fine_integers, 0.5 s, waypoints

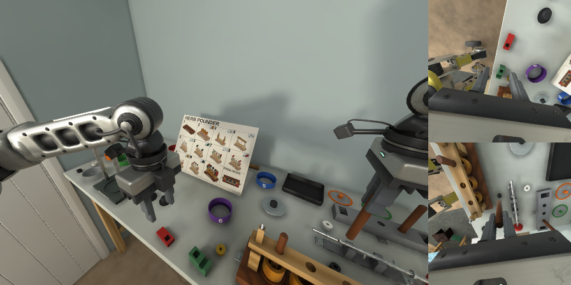R 404 -229 243, 0 -1 -100, 96 -27 0, 15. L 319 200 201, 0 0 -100, 96 -27 0, 43. Base. Camera 129 23 476, 87 23 -44, 26 -97 0
40425,-22875,24284,24987,18917,-51,1483,31886,20008,20105,25018,18995,-41,4317,0,0,0

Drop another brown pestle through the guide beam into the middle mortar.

32694,-13130,24719,25031,18965,-50,0,31878,20022,20097,25015,18992,-40,4317,0,-3,2
